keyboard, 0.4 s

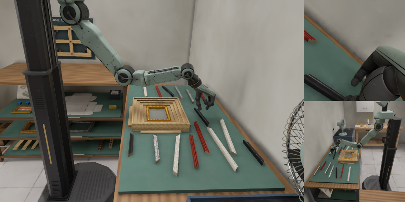R 326 528 1143, 3 100 1, 99 -3 15, 11, tips 19 35 149, 20 78 150, 8 52 90, -13 48 80. Base. Camera 614, 1 40 92, 100 -4 0

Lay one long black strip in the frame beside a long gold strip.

> a2 f28 w1 x1
